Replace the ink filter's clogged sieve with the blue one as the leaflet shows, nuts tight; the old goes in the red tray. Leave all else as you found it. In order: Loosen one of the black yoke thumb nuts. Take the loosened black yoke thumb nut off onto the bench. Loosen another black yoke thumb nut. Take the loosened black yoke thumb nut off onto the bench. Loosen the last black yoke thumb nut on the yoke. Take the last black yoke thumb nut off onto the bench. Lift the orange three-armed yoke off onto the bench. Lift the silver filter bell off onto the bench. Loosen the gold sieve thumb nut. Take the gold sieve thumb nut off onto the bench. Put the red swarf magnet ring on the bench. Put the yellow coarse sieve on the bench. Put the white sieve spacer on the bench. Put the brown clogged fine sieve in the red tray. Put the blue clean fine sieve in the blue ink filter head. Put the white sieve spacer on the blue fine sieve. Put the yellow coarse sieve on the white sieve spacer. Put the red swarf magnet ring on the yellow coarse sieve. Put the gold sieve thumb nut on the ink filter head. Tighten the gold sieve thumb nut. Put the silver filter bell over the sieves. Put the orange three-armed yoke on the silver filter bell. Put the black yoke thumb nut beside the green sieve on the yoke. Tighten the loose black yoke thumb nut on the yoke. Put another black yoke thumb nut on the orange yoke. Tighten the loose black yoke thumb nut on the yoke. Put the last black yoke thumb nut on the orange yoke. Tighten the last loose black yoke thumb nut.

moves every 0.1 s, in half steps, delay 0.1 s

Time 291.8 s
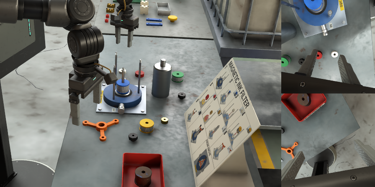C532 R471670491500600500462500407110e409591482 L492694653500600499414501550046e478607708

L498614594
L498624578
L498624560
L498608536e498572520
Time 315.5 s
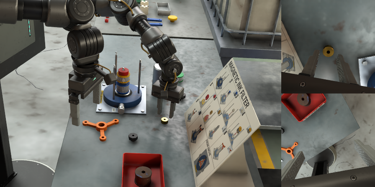C532 R471670491500600500462500407110e409591483 L536730578500600500411500545038e493640620

L500518500
L498534499
L497542500
L500536500e500534494
L500524500e500526497
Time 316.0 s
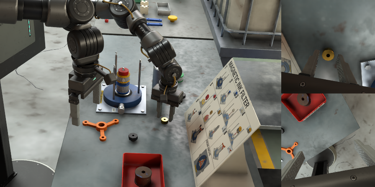C532 R471671491500600500462500407110e409591483 L536735578500600500411500545038e493644619

L500510500500500500462e500514497
Le501502498
hold
hold
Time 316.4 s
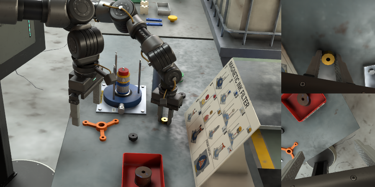C532 R471670491500600500462500408110e409591483 L536738578500600500411500545027e493647619

L500496500
L499476502500492500500
L497450503500480500500
L488414511498464499500
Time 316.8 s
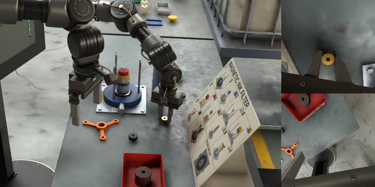C532 R471671491500600500462500407110e409591483 L536735578500600500409500542026e493646619

L476390521500452500500
L465376533500444500500e515400574
L455376543500442503500e505388576
L444382552500440503500e497384585
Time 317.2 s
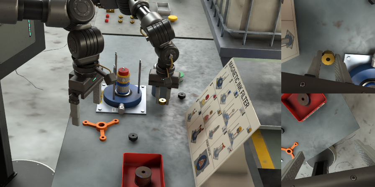C532 R471670491500600500462500407110e409591483 L531715582501600500401501512026e496633629

L434388557500440503500e487392587
L430396561500442503500e477394587
L426400566502442501500e472404587
L421406572502442501500e465410589
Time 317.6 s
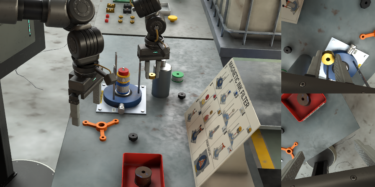C532 R471671491500600500462500407110e409591482 L519694593501600499404501474026e494611646

L417414576500440503500e464422593
L413428578500440503500e457428595
L412446579500440503500e462450592
L422486570500442503500e480482578
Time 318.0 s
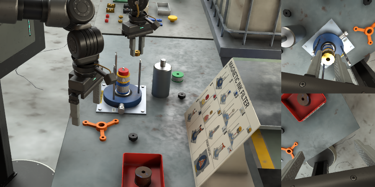C532 R471670491500600500462500407110e409591482 L503678607501600499421501439026e487595663

L443526553500444503500e501514557
L468576530500460503500e524542524
L487606512502476501500
L496602502
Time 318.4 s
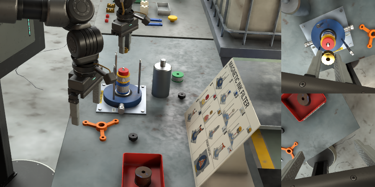C532 R471670491500600500462500407110e409591482 L493685616500600500444500417026e486596675

L497578500e531556492
L497540500
hold
L500500500
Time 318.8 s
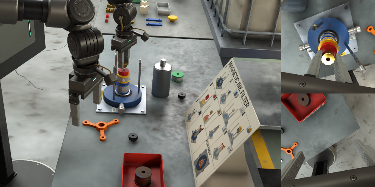C532 R471671491500600500462500408110e409591482 L493699616500600500446500416026e492606673

hold
hold
L501500498500496500500
L501502498500492500500
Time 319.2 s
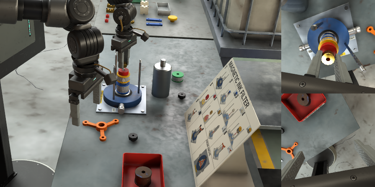C532 R471671491500600500462500407110e409591482 L493699616500600500446500416026e492607673

L498510499
L498518499
L499516502
L500508500
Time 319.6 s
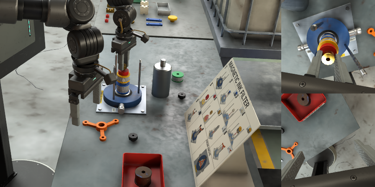C532 R471670491500600500462500407110e409591482 L493701616500600500449501414026e493608673

hold
hold
L500500500499546502500
L500500500499594502500
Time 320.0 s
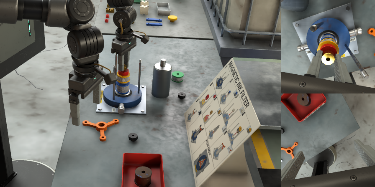C532 R471670491500600500462500407110e409591482 L493701616500600500448500414026e493609672

L500500500500622500500e497492497
L500500500500626500500
L500500500500626500500
L500500500500626500500e495492496
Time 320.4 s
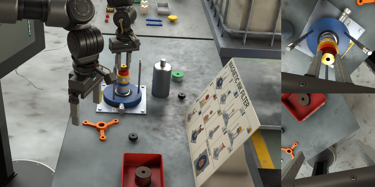C532 R471670491500600500462500407110e409591482 L493702616500600500403500476026e493608672

L500500500500626500500
L500500500500628500500
L500500500500628500500e497492497
L500500500500628500500
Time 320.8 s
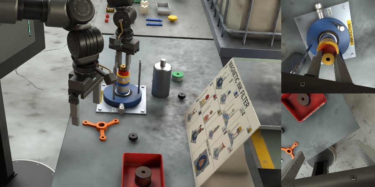C532 R471670491500600500462500408110e409591482 L493702616500600500417500556026e492607672

L500500500500628500500
L500500500500628500500e495490496
L500500500500628500500
L500500500500628500500
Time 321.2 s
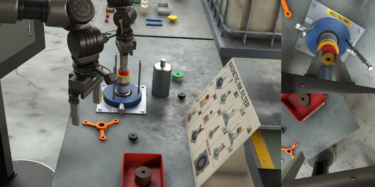C532 R471670491500600500462500407110e409591482 L493702616500600500487500599026e491605672

L500500500500628500500e495492493
L500500500500626500500
L500500500501626498500
L500500500500628500500e495492493
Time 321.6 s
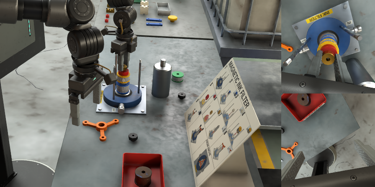C532 R471671491500600500462500407110e409591482 L493702616500600500565500576026e491603671

L500500500500628500500e498498496
L500500500500628500500e504510501
L500498500500628500500
L500498500500628500500
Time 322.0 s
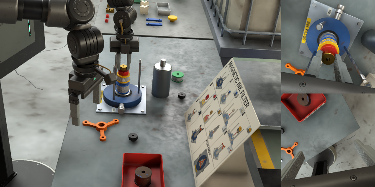C532 R471670491500600500462500408110e409591482 L493702616500600500600500501026e490603671

L500498500500626500500
L500498500500628500500
L500498500500628500500e494488495
L500498500500626500500
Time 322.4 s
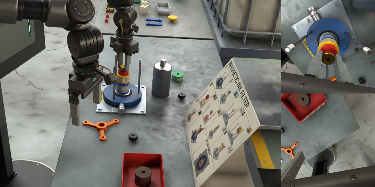C532 R471670491500600500462500407110e409591482 L493702616500600500567500426026e491604671

L500498500500626500500
L500498500500620500500
L500498500500580500500e497492497
L500498500500536500500
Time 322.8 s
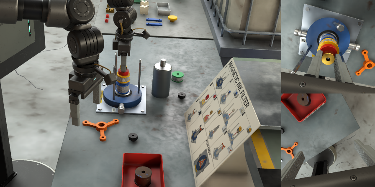C532 R471671491500600500462500408110e409591482 L493702616500600500493500400026e490602670

hold
hold
L500498500500502500510
L500498500500502500507
hold
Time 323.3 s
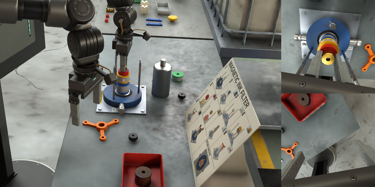C532 R471671491500600500462500407110e409591482 L493702616500600500486500401026e490601670

hold
L500500500500490500500
L500500500500450500500
L500500500500402500500
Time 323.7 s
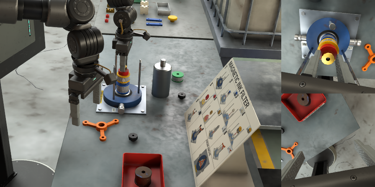C532 R471671491500600500462500407110e409591482 L493702616500600500487500401033e490601670

L499500502500374500500e502506504
L499500502500366500500
L499500502500364500500
L500500500500364500500e505508504
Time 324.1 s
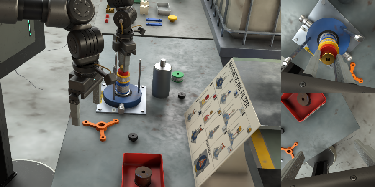C532 R471671491500600500462500407110e409591482 L493702616500600500556500417033e490602670

L500500500498364499500
L500500500501364498500
L498500499500364500500e504508501
L498500499500364500500
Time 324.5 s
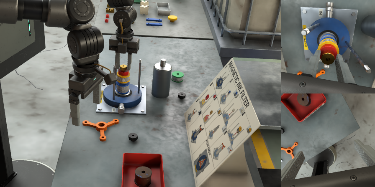C532 R471671491500600500462500407110e409591482 L493702616500600500600500492033e491604671

L500500500500366500500
L500500500500364500500e502506501
L500500500500364500500
L500500500500364500500
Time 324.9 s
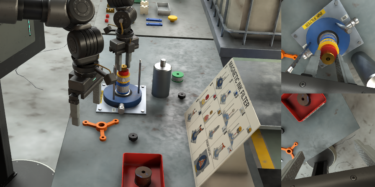C532 R471671491500600500462500407110e409591482 L493702616500600500568500573033e492606672

L500500500500364500500e503508503
L500500500500364500500
L500500500500366500500
L499500502500364500500e503506503
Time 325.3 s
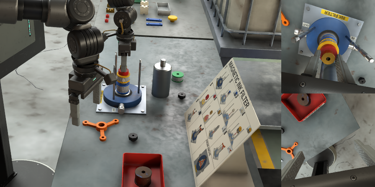C532 R471671491500600500462500408110e409591482 L493702616500600500485500599033e492607672

L500500500500366500500
L500498500500364500500
L500500500500364500500e503508500
L500500500500370500467
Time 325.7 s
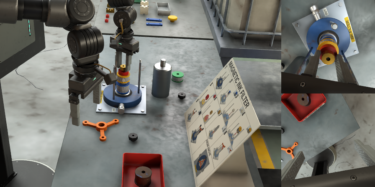C532 R471670491500600500462500407110e409590482 L493702616500600500414500550033e493609673

L500500500500414500500
L499500502500462500500
hold
L500500500
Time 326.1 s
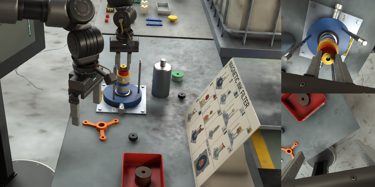C532 R471671491500600500462500407110e409591482 L493702616500600500400500492027e494610673

hold
L500500500500510500500
L500500500500550500500
L500500500500596500500e495492496
L500500500500628500500
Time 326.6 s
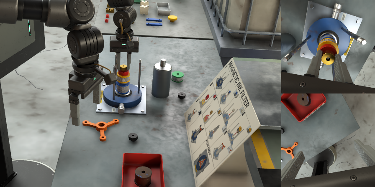C532 R471670491500600500462500407110e409591482 L493702616500600500400500502027e494610673

L500500500500634500500
L500500500500636500500e497490495
L500500500501636498500
L500500500501636498500
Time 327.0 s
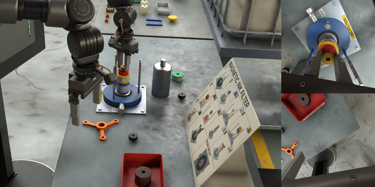C532 R471670491500600500462500408110e409591482 L493702616500600500436500577027e493609673

L500500500500636500500e495492496
L500500500500634500500
L500500500500636500500
L500500500500636500500e495492496
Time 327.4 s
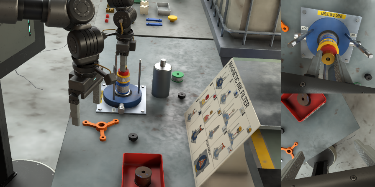C532 R471671491500600500462500407110e409591482 L493702616500600500521500598027e492607672

L500500500500636500500
L500500500500636500500
L500500500500636500500e497490495
L500500500500638500500
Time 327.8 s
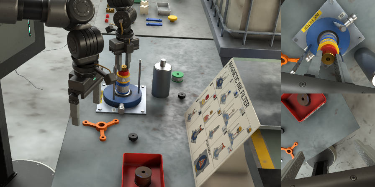C532 R471670491500600500462500408110e409591483 L493702616500600500589500545027e492606672

L500500500500636500500
L500500500500636500500e495492496
L500500500500636500500
L500500500500634500500
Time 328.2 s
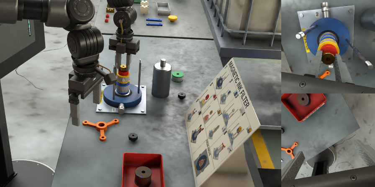C532 R471671491500600500462500407110e409591482 L493702616500600500590500457027e491604671

L500500500500636500500e495490496
L500500500500636500500
L500500500500628500500
L500500500500586500500
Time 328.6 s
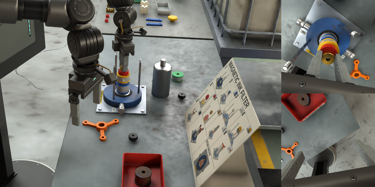C532 R471670491500600500462500408110e409591482 L493702616500600500524500403027e490602670

L500500500500538500500
hold
hold
L500500500500500500510
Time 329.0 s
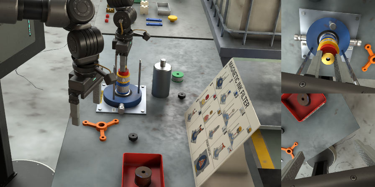C532 R471670491500600500462500407110e409591482 L493702616500600500486500401027e490602670

L500500500500500500507
hold
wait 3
L500500500500492500500
L500500500500450500500e500498500
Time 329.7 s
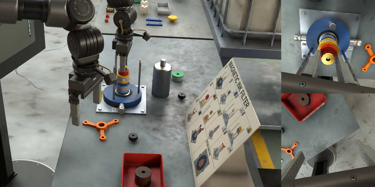C532 R471671491500600500462500407110e409591482 L493702616500600500486500401034e490602670

L500500500500404500500
L500498500500374500500
L500500500500366500500e503508505
L499500502500364500500
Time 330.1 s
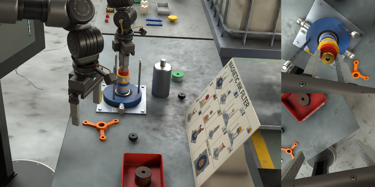C532 R471671491500600500462500407110e409591482 L493702616500600500546500411034e490603670

L499500502500364500500
L500498500500364500500e503506503
L500500500501364498500
L500500500501364498500
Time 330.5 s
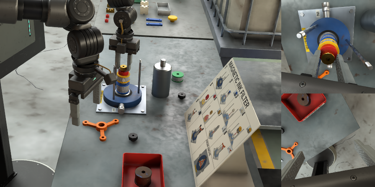C532 R471670491500600500462500407110e409591482 L493702616500600500598500481034e491604671

L498500499500364500500e503508503
L500500500498364499500
L500500500500366500500
L499500502500364500500e503508503
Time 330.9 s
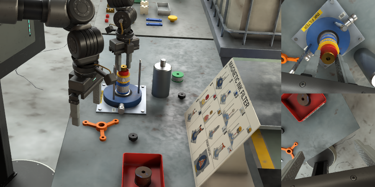C532 R471671491500600500462500407110e409591482 L493702616500600500576500565034e492605671

L500500500500364500500
L500500500500364500500
L500500500500364500500e503508503
L500500500500364500500
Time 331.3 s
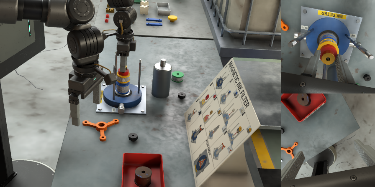C532 R471671491500600500462500407110e409591482 L493702616500600500496500600034e492608672

L500500500500366500500
L500500500500364500500e503506500
L500500500500364500500
L500500500500364500500
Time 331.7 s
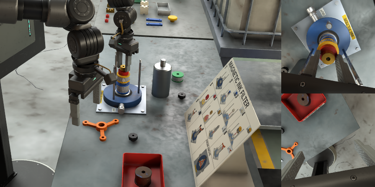C532 R471670491500600500462500407110e409591482 L493702616500600500419500559034e493609673

L497500500500372500466e502506501
L500500500500414500500
L500498500500460500500
hold
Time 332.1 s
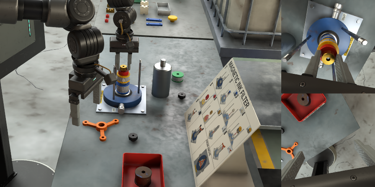C532 R471671491500600500462500407110e409591482 L493702616500600500400500493027e493610673

hold
hold
L500498500500510500500
L500498500500552500500
L500498500500598500500
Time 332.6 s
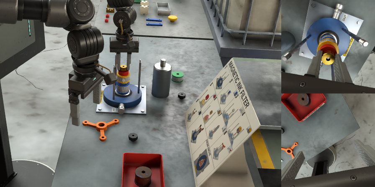C532 R471670491500600500462500408110e409591483 L493702616500600500400500492026e493610673

L500498500500626500500e497490497
L500498500500634500500
L500498500500636500500
L500498500500636500500e495490496
